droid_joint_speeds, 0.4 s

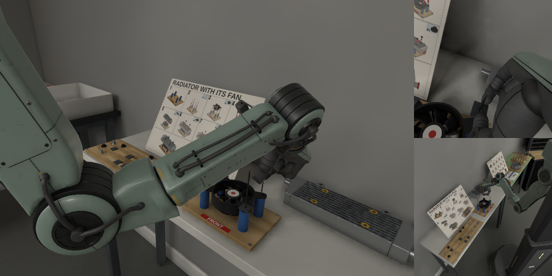R joints -23 13 103 29 -89 -12, 503 325 115, -28 20 -94, 66 75 -4, 8, tips 23 36 129, 24 73 131, 8 54 78, -13 50 70. Torso joints 735. Base. Camera 384 -228 445, -5 92 -39, 100 7 4

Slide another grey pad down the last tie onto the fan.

[0.00, -0.08, -0.25, 0.01, 0.28, -0.16, 1.00, 0.000, 0.000, 0.000, 0.000, 0.000, 0.000, 0.000, 0.000, 0.000, 0.000, 0.000, 0.000, 0.000, 0.000, 0.000, 0.000]
